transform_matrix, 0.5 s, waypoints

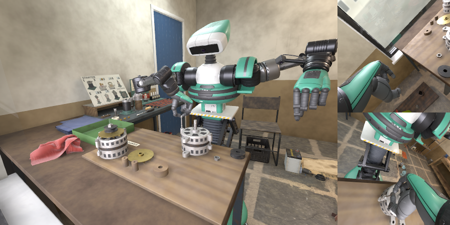R 397 -5 154, 1 -5 -100, -87 50 -4, 2, tips 18 34 106, 18 57 108, 6 45 63, -10 42 56, -22 42 51. L 400 417 221, 0 1 -100, -98 21 0, 19, tips 15 -23 124, 15 -71 125, 6 -44 74, -10 -40 66, -21 -39 60. Base. Camera 1018 360 371, -79 -56 -25, -57 82 -5
right matrix: -0.498 -0.867 0.015 0.397 -0.866 0.497 -0.051 -0.005 0.037 -0.038 -0.999 0.154; gripper: 0.002; thumb: 0.018 0.034 0.106; index: 0.018 0.057 0.108; middle: 0.006 0.045 0.063; ring: -0.010 0.042 0.056; little: -0.022 0.042 0.051
left matrix: -0.206 -0.979 0.000 0.400 -0.979 0.206 0.007 0.417 -0.007 0.001 -1.000 0.221; gripper: 0.019; thumb: 0.015 -0.023 0.124; index: 0.015 -0.071 0.125; middle: 0.006 -0.044 0.074; ring: -0.010 -0.040 0.066; little: -0.021 -0.039 0.060
base: 0.000 0.000 0.000

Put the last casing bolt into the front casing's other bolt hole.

right matrix: -0.497 -0.867 0.009 0.397 -0.867 0.497 -0.039 -0.005 0.030 -0.028 -0.999 0.151; gripper: 0.000; thumb: 0.019 0.041 0.102; index: 0.020 0.049 0.104; ring: -0.010 0.042 0.057
left matrix: -0.209 -0.978 -0.001 0.399 -0.978 0.209 0.004 0.416 -0.004 0.002 -1.000 0.221; gripper: 0.020; ring: -0.010 -0.040 0.065
base: 0.000 0.001 0.000
